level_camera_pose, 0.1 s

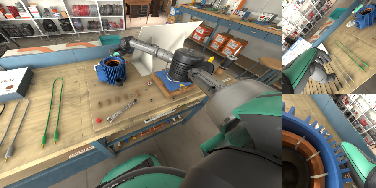R -149 405 581, 0 100 0, -79 0 62, 14, tips 17 26 107, 18 67 108, 6 44 67, -10 40 60, -21 40 54. L -428 139 71, 0 100 0, 24 0 -97, 40, tips 15 -19 124, 21 -74 126, 4 -75 125, -12 -75 122, -27 -77 109. Base. Head -25 43. Camera 414, 5 77 64, 100 -6 0
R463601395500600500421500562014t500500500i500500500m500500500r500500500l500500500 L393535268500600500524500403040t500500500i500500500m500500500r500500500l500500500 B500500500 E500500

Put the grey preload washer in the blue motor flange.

R463599395500600500421500562000t500504499i501495498m500500498l500501499
